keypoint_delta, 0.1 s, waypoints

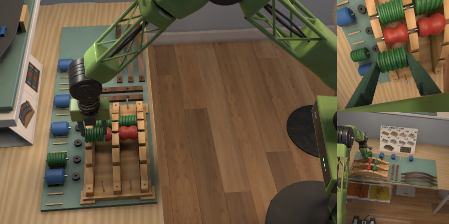R -216 1053 896, -2 100 9, 100 1 9, 57. Base. Camera 2001, 1 73 68, 100 -1 0

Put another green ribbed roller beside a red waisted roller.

R516524492512500502492499500 B500500500
